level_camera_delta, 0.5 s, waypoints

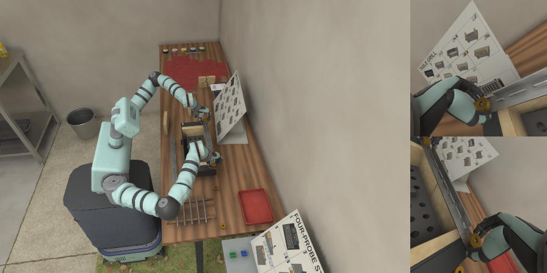R 41 1033 806, -1 100 -2, 87 1 50, 29, tips 12 18 105, 20 60 105, 5 60 105. L -4 1033 1142, 0 100 -1, -87 -1 -50, 29, tips 13 -19 104, 20 -60 105, 5 -61 105. Base. Camera 2026, 0 72 70, 100 0 0

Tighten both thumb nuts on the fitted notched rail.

R501501499501404500491t500505500i500496501m500496501 L500500499502405502492t499496500i500504500m500505500 B500500500
